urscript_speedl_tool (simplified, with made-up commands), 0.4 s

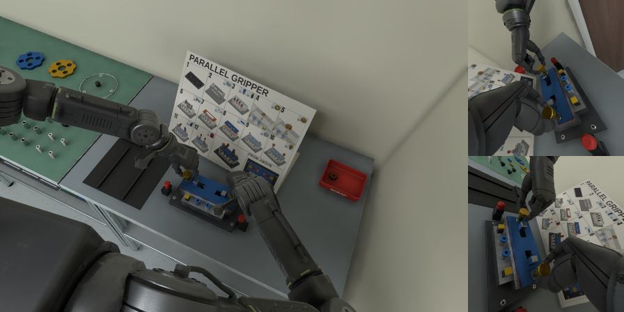R 40 777 376, 0 100 -1, -25 1 97, 11, tips 11 23 104, 12 56 105, 5 37 55, -8 33 51, -18 33 46. L -91 778 435, -2 100 1, -98 -2 18, 10, tips 14 -24 104, 12 -56 105, 6 -36 56, -8 -34 50, -18 -33 46. Base. Camera 876, 5 84 54, 100 -6 0

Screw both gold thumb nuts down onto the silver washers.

right: speedl(in_tool([0.000, 0.000, -0.001, 0.00, 0.00, 1.61]), a=5)
right: rq_move(255)
right: set_thumb([-0.003, -0.017, 0.006])
right: set_index([-0.003, 0.020, 0.007])
right: set_middle([0.000, 0.000, -0.003])
right: set_ring([0.000, 0.000, -0.003])
right: set_little([0.000, 0.000, 0.000])
left: speedl(in_tool([0.001, 0.001, 0.000, 0.02, -0.01, 1.62]), a=5)
left: rq_move(255)
left: set_thumb([0.001, 0.015, 0.005])
left: set_index([-0.003, -0.019, 0.006])
left: set_middle([0.000, -0.001, -0.003])
left: set_ring([0.000, -0.001, -0.003])
left: set_little([0.000, -0.001, -0.003])
set_base([0.000, 0.000, 0.000])
